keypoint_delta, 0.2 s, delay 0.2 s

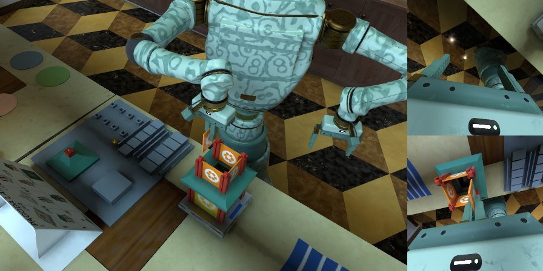R 52 676 612, 0 100 0, -80 0 60, 3. L 450 791 675, -1 100 1, -97 -1 23, 110. Base. Camera 1009, 3 74 67, 100 -5 0

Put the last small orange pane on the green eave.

R499510500497500503504500497
